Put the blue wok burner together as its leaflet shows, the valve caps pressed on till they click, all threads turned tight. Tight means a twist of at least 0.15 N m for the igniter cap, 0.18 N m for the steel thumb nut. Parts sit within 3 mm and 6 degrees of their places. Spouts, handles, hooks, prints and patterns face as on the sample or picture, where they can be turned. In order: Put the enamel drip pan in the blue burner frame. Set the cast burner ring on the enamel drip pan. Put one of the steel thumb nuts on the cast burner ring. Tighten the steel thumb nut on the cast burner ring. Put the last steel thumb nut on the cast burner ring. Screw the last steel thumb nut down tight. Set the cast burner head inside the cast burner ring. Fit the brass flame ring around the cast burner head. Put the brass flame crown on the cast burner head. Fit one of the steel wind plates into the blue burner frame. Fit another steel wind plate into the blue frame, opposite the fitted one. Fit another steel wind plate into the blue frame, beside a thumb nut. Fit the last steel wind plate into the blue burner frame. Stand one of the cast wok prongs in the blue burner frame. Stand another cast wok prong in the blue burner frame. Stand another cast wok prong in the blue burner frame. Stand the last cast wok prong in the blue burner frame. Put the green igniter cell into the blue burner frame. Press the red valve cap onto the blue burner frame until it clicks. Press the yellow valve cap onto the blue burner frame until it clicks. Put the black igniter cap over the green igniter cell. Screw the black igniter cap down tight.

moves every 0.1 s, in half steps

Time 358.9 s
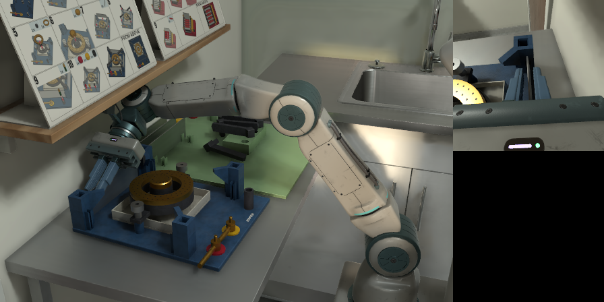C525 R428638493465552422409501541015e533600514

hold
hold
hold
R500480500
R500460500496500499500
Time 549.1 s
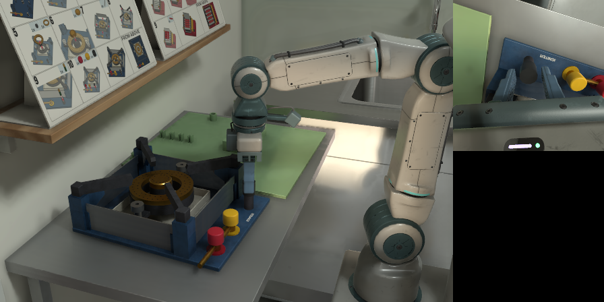C525 R509638497501600499498500400039e597573500

hold
hold
hold
R500478500
R502456501
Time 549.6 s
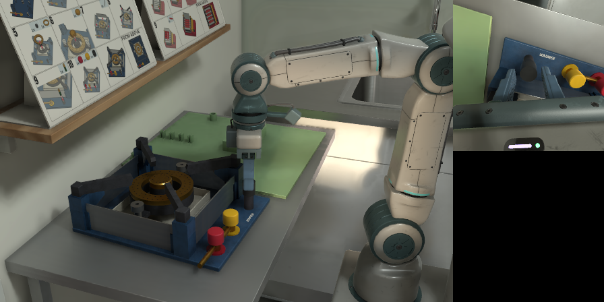C525 R509635497501600500496500400039e597573500

R506436506
R510426516
R515426538
R521436559
R526454577
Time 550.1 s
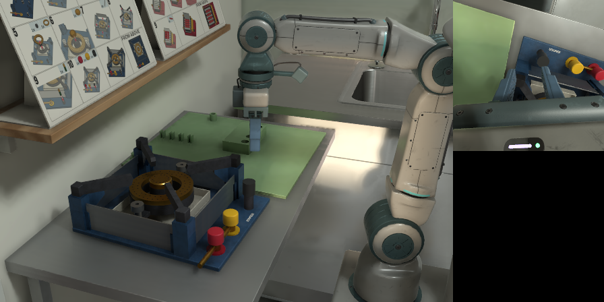C525 R513617507500600499497499400039e599573500

R527468588
R525480592
R525488592
R523496585
R523500574
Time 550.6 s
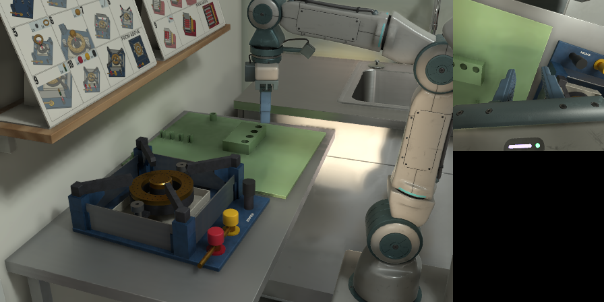C525 R519613531500600499497499400039e600573501

R516500555
R511500539
R504500520
R502500507
hold
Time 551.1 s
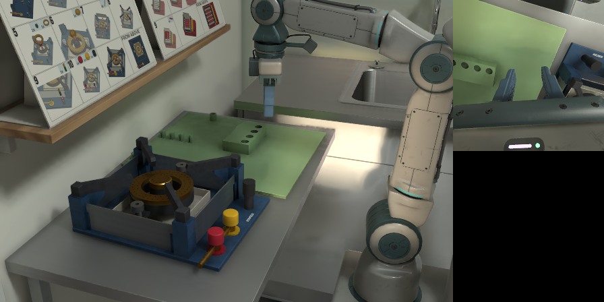C525 R521613538500600499497499400039e599573501

hold
hold
hold
hold
hold
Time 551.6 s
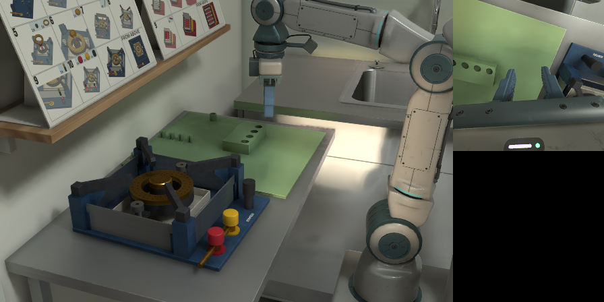C525 R521613538500600499497499400039e599573501

done
